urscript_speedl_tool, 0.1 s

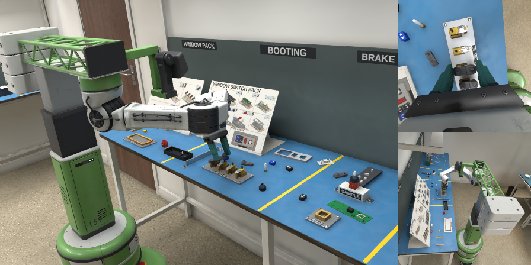R 28 655 1380, 21 95 -25, -76 0 -65, 53. Base. Camera 1581, -4 37 93, 100 10 0

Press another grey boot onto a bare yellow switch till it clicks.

speedl(in_tool([0.000, 0.000, 0.000, 0.00, 0.00, 0.00]), a=5)
rq_move(136)
set_base([0.000, 0.000, 0.00])
